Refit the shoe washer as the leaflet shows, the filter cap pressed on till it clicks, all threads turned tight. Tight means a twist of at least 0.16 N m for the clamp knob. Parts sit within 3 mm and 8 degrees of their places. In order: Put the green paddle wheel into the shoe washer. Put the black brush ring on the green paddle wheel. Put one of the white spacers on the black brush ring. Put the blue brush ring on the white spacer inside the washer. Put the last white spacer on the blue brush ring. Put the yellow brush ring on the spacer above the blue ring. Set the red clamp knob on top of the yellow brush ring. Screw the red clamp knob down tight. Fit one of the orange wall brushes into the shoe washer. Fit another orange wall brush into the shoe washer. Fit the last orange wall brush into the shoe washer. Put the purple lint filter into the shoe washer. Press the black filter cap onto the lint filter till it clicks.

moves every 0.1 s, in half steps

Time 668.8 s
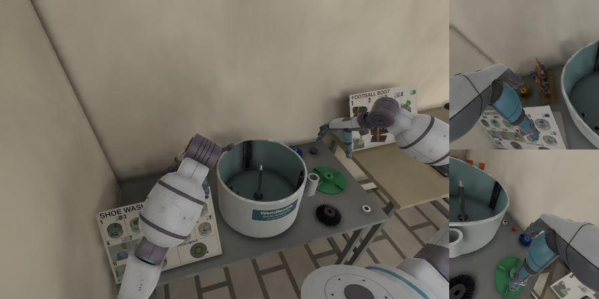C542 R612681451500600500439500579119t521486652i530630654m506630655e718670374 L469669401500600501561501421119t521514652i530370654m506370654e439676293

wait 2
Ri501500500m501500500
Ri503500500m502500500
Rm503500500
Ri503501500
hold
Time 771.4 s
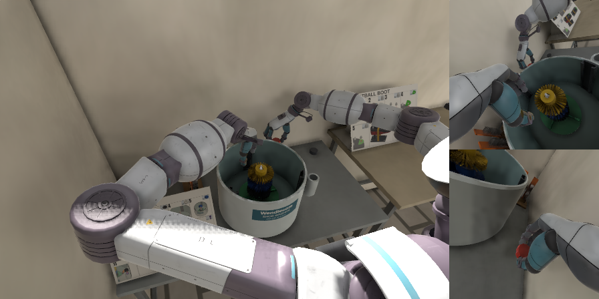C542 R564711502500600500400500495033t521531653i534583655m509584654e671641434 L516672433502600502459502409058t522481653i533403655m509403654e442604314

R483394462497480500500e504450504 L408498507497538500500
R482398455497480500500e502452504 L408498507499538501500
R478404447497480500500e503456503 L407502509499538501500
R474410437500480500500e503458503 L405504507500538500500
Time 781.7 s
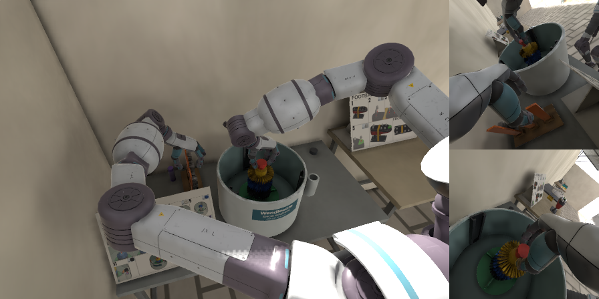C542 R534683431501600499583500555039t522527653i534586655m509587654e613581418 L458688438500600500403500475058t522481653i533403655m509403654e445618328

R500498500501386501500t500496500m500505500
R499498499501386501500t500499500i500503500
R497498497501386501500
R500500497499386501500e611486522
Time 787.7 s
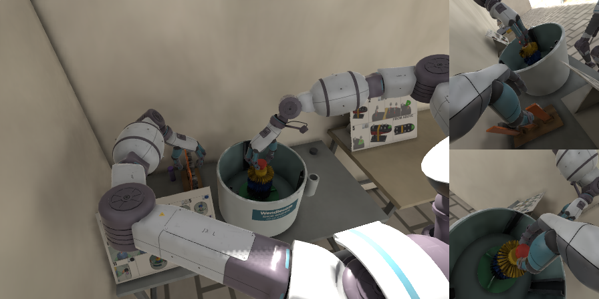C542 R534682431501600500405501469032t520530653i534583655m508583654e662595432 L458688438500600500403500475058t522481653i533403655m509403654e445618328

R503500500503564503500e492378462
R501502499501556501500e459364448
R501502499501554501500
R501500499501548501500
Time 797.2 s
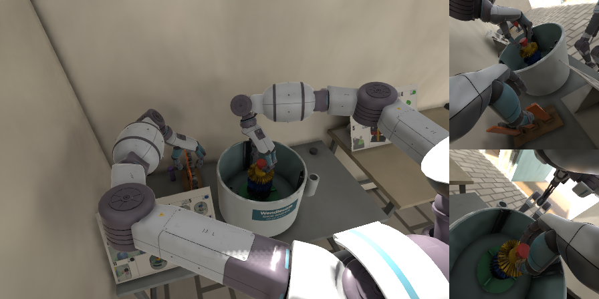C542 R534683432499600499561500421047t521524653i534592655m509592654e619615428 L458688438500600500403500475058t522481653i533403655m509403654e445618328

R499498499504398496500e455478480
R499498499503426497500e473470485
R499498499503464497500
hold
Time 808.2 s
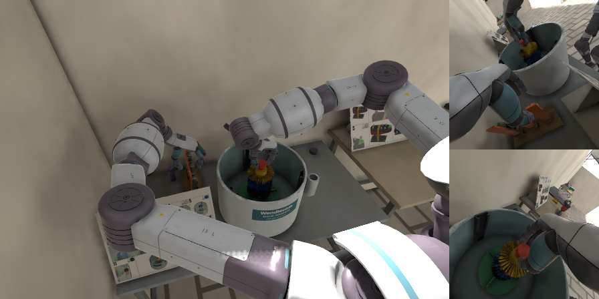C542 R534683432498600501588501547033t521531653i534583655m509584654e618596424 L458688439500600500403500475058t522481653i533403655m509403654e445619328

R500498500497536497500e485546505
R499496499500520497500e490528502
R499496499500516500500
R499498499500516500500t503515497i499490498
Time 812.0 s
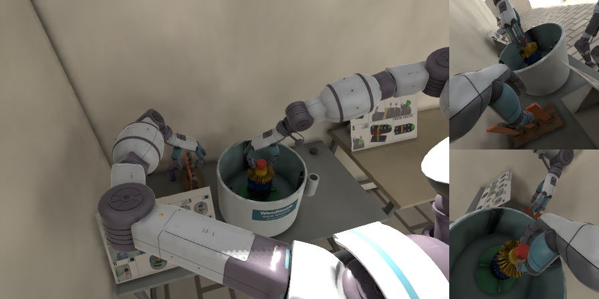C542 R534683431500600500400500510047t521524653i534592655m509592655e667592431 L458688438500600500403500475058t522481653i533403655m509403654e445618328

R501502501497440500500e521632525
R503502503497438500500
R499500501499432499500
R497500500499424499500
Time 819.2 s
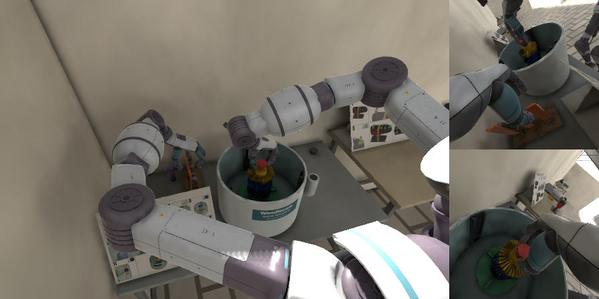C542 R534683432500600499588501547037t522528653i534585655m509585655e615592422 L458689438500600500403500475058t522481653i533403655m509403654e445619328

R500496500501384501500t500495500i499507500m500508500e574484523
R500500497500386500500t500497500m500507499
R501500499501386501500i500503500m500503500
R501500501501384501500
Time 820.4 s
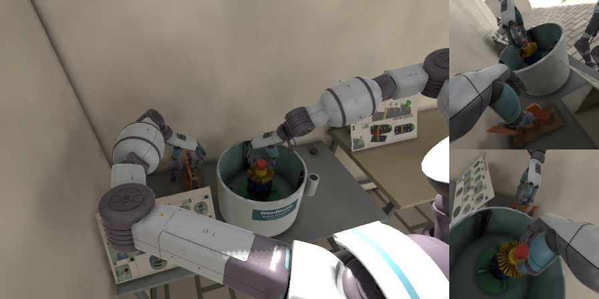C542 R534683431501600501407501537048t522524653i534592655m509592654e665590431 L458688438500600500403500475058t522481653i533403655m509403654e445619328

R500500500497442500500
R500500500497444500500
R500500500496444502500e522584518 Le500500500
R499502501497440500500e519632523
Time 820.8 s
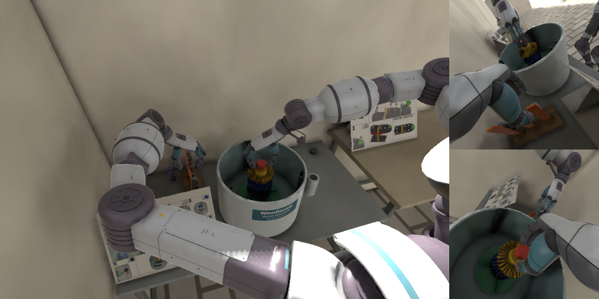C542 R534683431501600501400501498048t522524653i534592655m509592654e669598432 L458688438500600500403500475058t522481653i533403655m509403654e445619328

R501504501497434500500
R501504501497430500500
R497500500497424500500
R497502497499416499500
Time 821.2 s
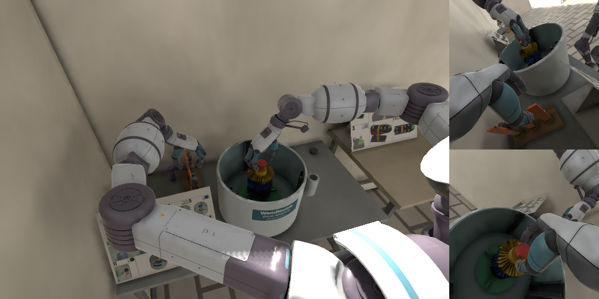C542 R534683432500600501414500449048t522524653i534592655m509592654e667620435 L458688438500600500403500475058t522481653i533403655m509403654e445619328

R497502497499406499500e417548501
R499502499498396496500
R497500497498390496500e379516491
R497502497498386496500e375496484
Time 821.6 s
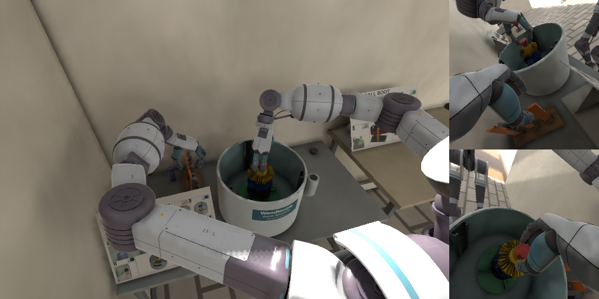C542 R535683432499600500470500405048t522524653i534592655m509592654e648628435 L458688439500600500403500475058t522481653i533403655m509403654e445619328

R497498497500398497500e385478483
R497498497501438496500
hold
hold
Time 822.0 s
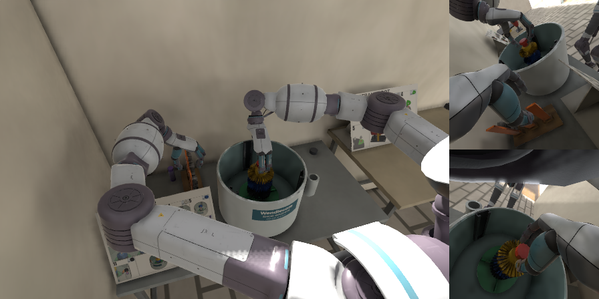C542 R534683431499600501507501400048t522524653i534592655m509592654e634626432 L458688438500600500403500475058t522481653i533403655m509403654e445619328

hold
Rt500502500i499497500m500498500
Rt500505500i499494500m500495500
Ri500494500
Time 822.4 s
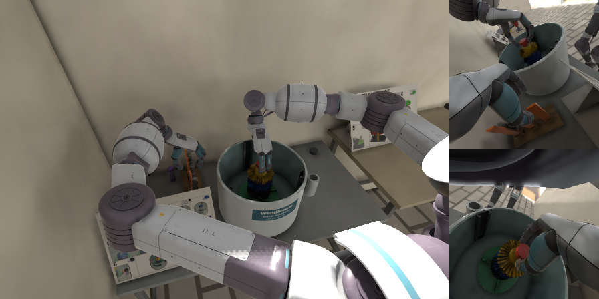C542 R534683432500600501507501400041t522527653i533588655m509589654e634625432 L458688438500600500403500475058t522481653i533403655m509403654e445618328

Rt500504500i500494500m500495500
Rt500499500i500494500m500495500
Ri500494500m500495500
Ri500499500m500495500
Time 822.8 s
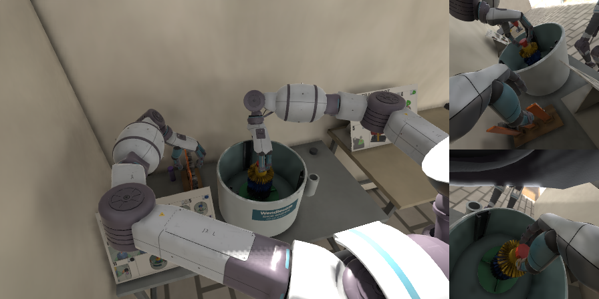C542 R534683431500600501507501400037t522527653i534583655m509584655e633625432 L458688438500600500403500475058t522481653i533403655m509403654e445618328

Rt500505499i500496499m500498499
Rt501513498i499493498m500496498
Rt501518496i499490497m500494497
R500500500500512500500t501513498i499492498m500495498
R500500500500550500500e554500509
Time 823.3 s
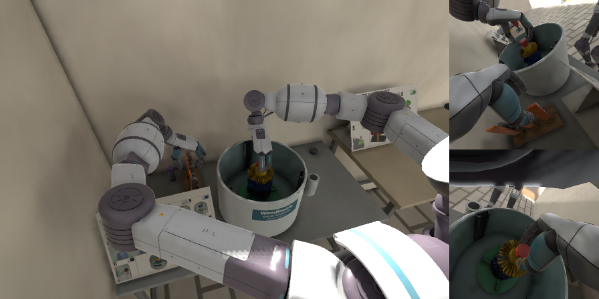C542 R534683431500600501504501400033t521529653i534583655m509583654e634625433 L458688438500600500403500475058t522481653i533403655m509403654e445618328

R501500501499588501500
R503500503500608503500e617492516
R501500501500610503500t501515497i498491498m500494498
R501500501500604503500t502516496i498490497m499492497e605466505
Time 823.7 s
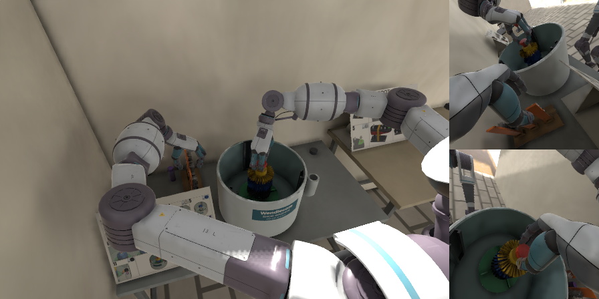C542 R534683431502600501440502420033t521529653i534583655m509583654e653623435 L458688438500600500403500475058t522481653i533403655m509403654e445619328

R501500501500596506500t503517496
R501498501500584506500e573438495
R501498501500574506500
R501498501502568504500
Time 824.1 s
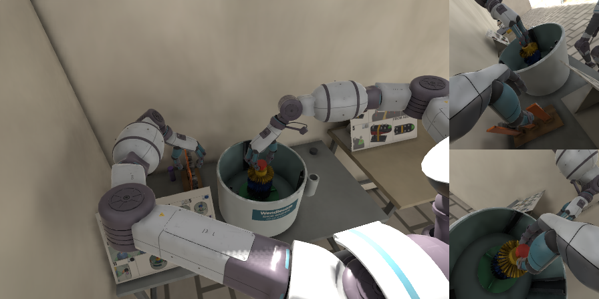C542 R534683431502600500405502469033t521530653i534583655m508583654e667612435 L458688438500600500403500475058t522481653i533403655m509403654e445618328

R501498501502564504500e515416487
R501498501500560503500
R500498500501558501500e498434487
R500498500501560501500e501488499
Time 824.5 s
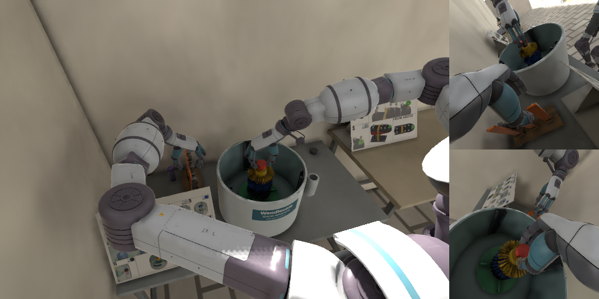C542 R534683431501600499401501512033t521530653i534583655m508583654e668597432 L458688438500600500403500475058t522481653i533403655m509403654e445618328

R500498500501562501500e503530506 Le500498500
R501496501501562501500
R500496500503554503500
R499496499504548501500
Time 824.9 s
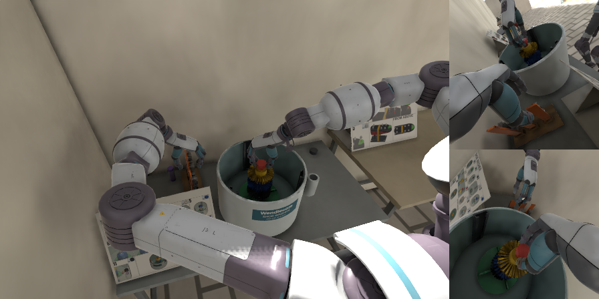C542 R534683431500600499414501551033t521530653i534583655m508583654e668601433 L458688439500600500403500475058t522481653i533403655m509403654e445618328

R500496500503546500500
R500496500503546500500
R500496500503546500500e460488499
R499496499503546500500
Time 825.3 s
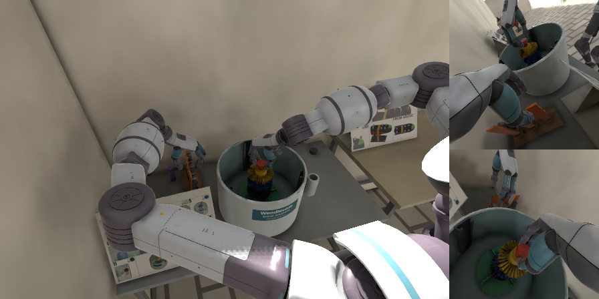C542 R534684431500600499435501576033t521530653i534583655m508583654e662601433 L458688439500600500403500475058t522481653i533403655m509403654e445618328

R499496499501546499500
R499496499501546499500e453490497
R500496500503546500500
R499494499503546500500
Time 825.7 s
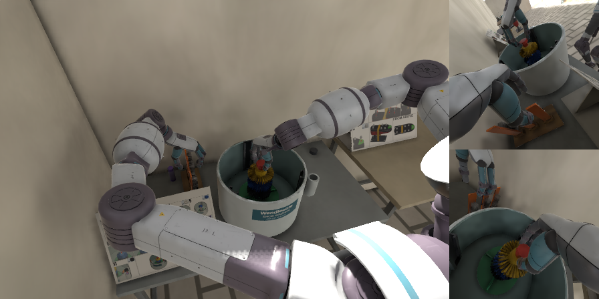C542 R534684432500600499463501593033t521530653i534583655m508583654e653600433 L458688439500600500403500475058t522481653i533403655m509403654e445619328

R499494499501546499500e452498496
R499496499500546500500
R499496499501546499500e449496493
R499496499501546499500
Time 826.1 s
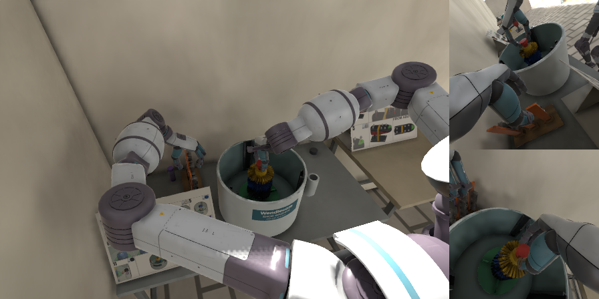C542 R534684432499600499495501600033t520530653i534583655m508583654e644600432 L458688439500600500403500475058t522481653i533403655m509403654e445618328

R499496499501546499500e449494490
R499494499501546499500e447480486
R500496500501546499500t506517496i498489497
R501500499500484500500e517510505
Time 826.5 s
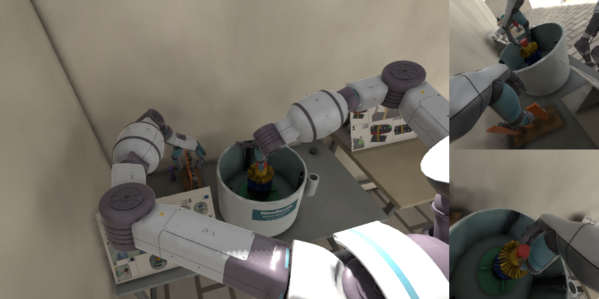C542 R534684432499600499522501597032t518530653i534582655m508584654e634599430 L458688439500600500403500475058t522481653i533403655m509403654e445619328

hold
hold
hold
hold
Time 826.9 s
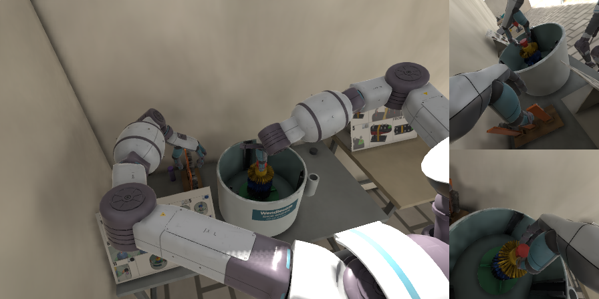C542 R535684432499600499512501599032t523530653i534583655m508583654e639600431 L458688439500600500403500475058t522481653i533403655m509403654e445619328

R499498499500516500500
R499498499500530500500
R499500499500526500500
hold
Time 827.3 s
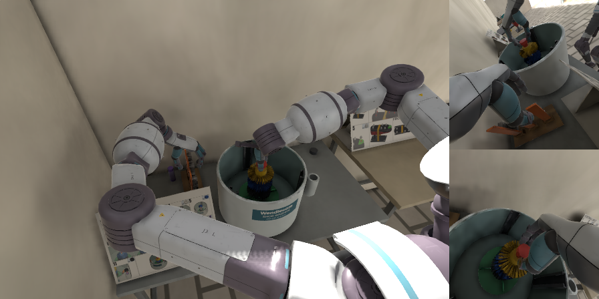C542 R534684432499600499526501597032t519531652i534582655m508584654e636602431 L458688439500600500403500475058t522481653i533403655m509403654e445619328

hold
hold
R501498499500508500500
R501498499500514500500
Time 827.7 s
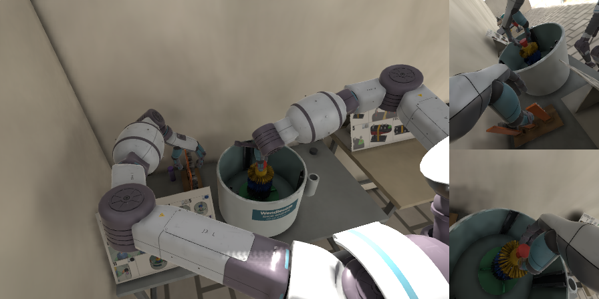C542 R534684432499600499527501596032t519531652i534582655m508584654e635602431 L458688438500600500403500475058t522481653i533403655m509403654e445619328

Rt507516496
hold
hold
Rt508517496 L499512499500498500500t500497500i500503500m500504500
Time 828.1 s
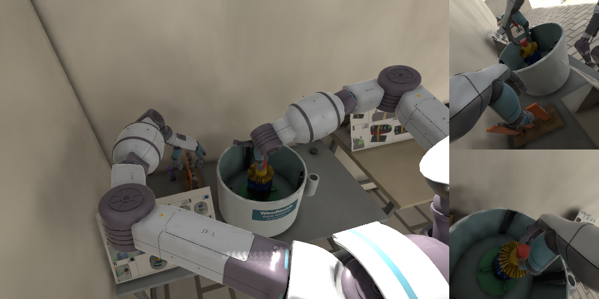C542 R534684432499600499531501595032t519530652i534582655m508584654e634602431 L458688439500600500403500475058t522481653i533403655m509403654e445619328

L497530497500496500500t500493500i500507500m500507500
L497544497t500490500i500510500m500510500
L500544497t500489500i500511500m500510500e502508504
L501536499t500490500i500511500m500511500e502508504
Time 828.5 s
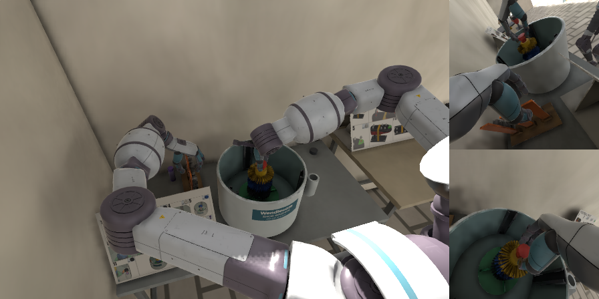C542 R534684432499600499531501595032t520530652i534582655m508584654e634602431 L457696438500600500404500473039t522472653i533413655m509413655e445622328

L503524500t500491500i500505500m500505500e501506501
L501518499t500497500i500505500m500505500
L500508500t499497500m500503500
Lt500499499m500502499
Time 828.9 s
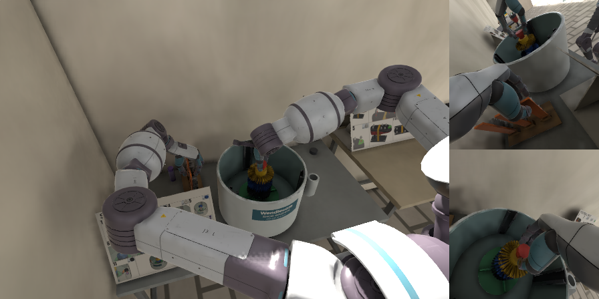C542 R534684432499600499531501595032t520530652i534582655m508584654e634602431 L457700438500600500404500473024t522465653i533420655m509420655e445623329

Rt508517497 Lt500492498i500504499m500504499
L500498500t500501500i500501500m501500500
Lt500496499i500503499m500502499
Rt506513497i498492498m500493498 Lt500503501i501500500m500500501
Rt502504499i499497499m500498499 Lt500498501i500504500m500504501
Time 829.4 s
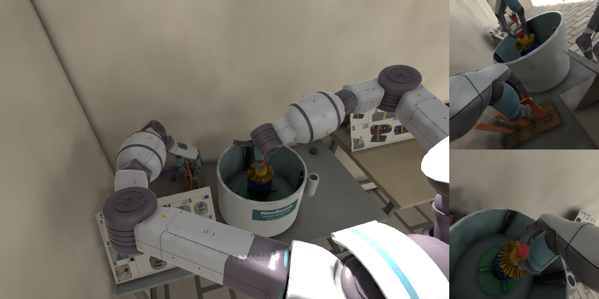C542 R534684432499600499531501595032t520530653i534582655m508584654e634602431 L457700438500600500404500473018t522461652i533424654m509423654e445623328

Rt500499500i500501500m500501500
Lt500496500i500504500m500505500
Rt500499500i500501500 Lt500495500i500505500m500506500
R500500500500502500500t500499500m500501500 Lt500495500m500506500
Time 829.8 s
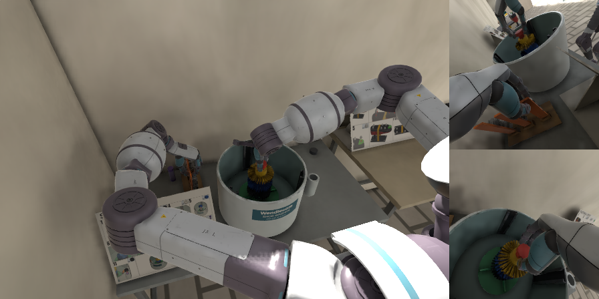C542 R534683432499600499532501595036t520529653i535584655m508586654e634602431 L457700438500600500404500473010t522458653i534428654m509428655e445623328

Rt500497500i500502500m500503500 Lt500496500i500505500m500506500
Rt501494500i499509500m500507500 Lt500495500i500505500m500505500
Rt501491500i499514499m500510500 Lt499500500i500505500m500501499
Rt501491500m500509500 Lt500493498i499502499m499504498
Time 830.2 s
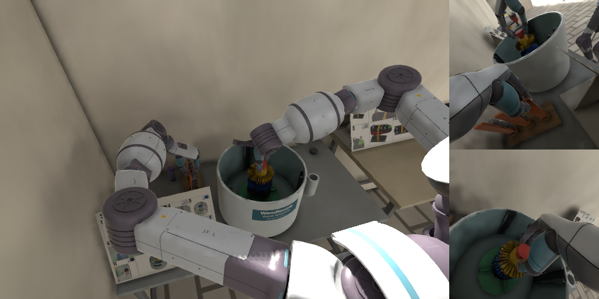C542 R534683431499600499532501595050t520523653i534593655m509593654e634602431 L458700438500600500404500473003t522456654i534433655m510432656e445623328

R500500500t501495500i500505500 Lt501486495i499504497m499507496
Lt502480493i498506497m499509496
R500494500 L500494500
R500462500 L500462500m499509496
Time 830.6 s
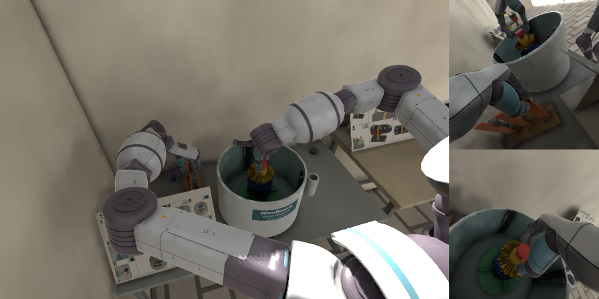C542 R534683432499600499532501595060t521518653i534598655m509598654e634602431 L457700438500600500404500473001t522454653i533433654m510433655e445623328

R504430504e513458495 L500424500i499508497
R529424524500502500500 L501394499500494500500
R557440550500504500500 L503386497500488500500e495454476
R577466572499504499500 L508384497500486500500e495452473
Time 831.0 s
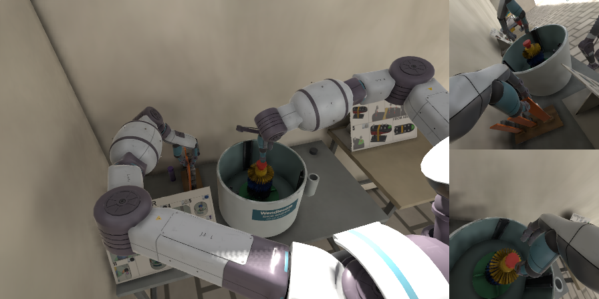C542 R538671435499600499533501594060t521518653i534598655m509598654e641595430 L457684438500600500404500470001t522454653i534433654m510433655e444616325

R582482582499504499500 L514384497500484500500e495456470
R583498584500504500500 L517388491500484497500e492466468
R581498581501506499500 L519388485500484497500e495468465
R583502578 L526392475500484497500e494468462
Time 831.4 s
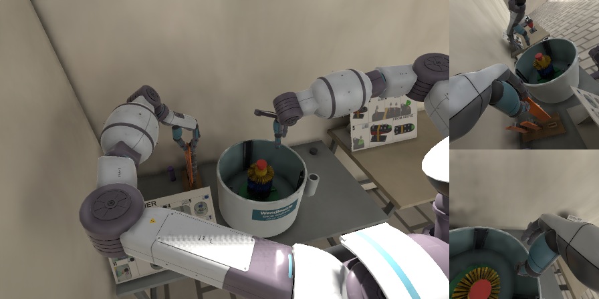C542 R556669453499600499536502593060t521518653i534598655m509598654e659594432 L461658436501600500409501459001t522454653i534433654m510433655e443609319

R582498579503504500500 L534390472501484499500
R585508579500504500500e578508496 L547402464501484499500
R583508581500506500500e572504493 L558410458501484499500
R583512581e569512493 L566424450500484497500
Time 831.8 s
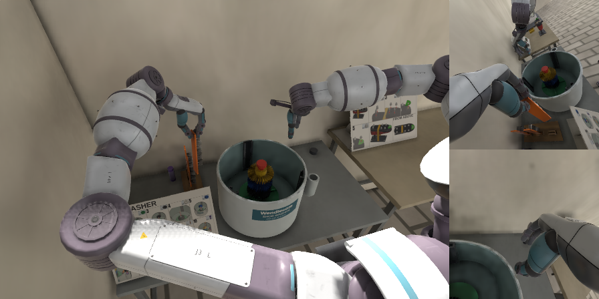C542 R571669467499600499539502592060t521518653i534598655m509598654e675595431 L468640430501600502414502450001t522454653i534433654m510433655e441604309

R582516579503504500500e568514492 L573436442500484497500
R580524578503504500500e559516492 L581456436500484497500
R580528578501506499500e552520491 L588472432500484497500
R579532577e549524494 L590486430501484499500
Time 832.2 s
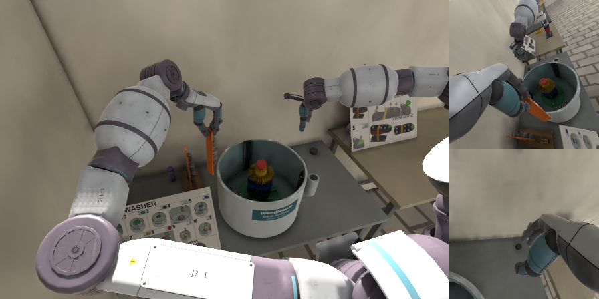C542 R590673485500600499542501591060t521518653i534598655m509598654e687599429 L487627416502600502421503439001t522454653i534433654m510433655e440602296

R578540575500504500500e548528493 L588502432500486497500
R576544574501504501500e542528493 L576518442500486497500
R573550571503504500500e531530496 L559534454500488497500
R569560567503504500500e528532496 L533542473500492497500
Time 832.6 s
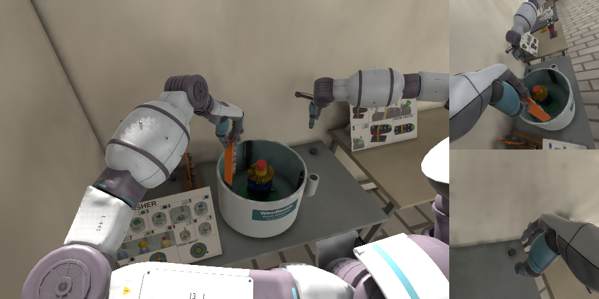C542 R606682500500600499545501590060t521518653i534598655m509598654e696604428 L502630404502600503428504431001t522454653i534433654m510433655e439606286

R564572563501504499500e520540499 L512540490
R557580559501506499500e513544501 L500524500
R550588552e506544503
R544596544501504501500e503546503
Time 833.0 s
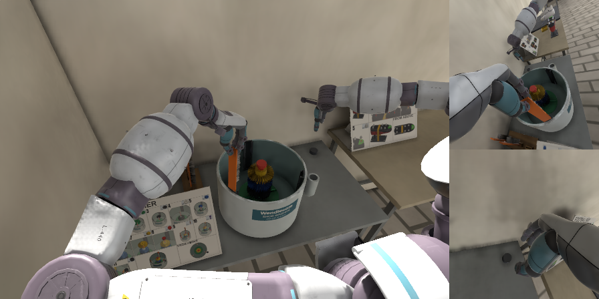C542 R618698512500600499547501588060t521518653i534598655m509598654e698613429 L504636403503600503429504430001t522454653i534433654m510433655e439608284

R538600536503504500500e496550504 L500500500
R529606527503504500500e489556506
R519612521503504500500e483558506
R510608512501504501500e480556506
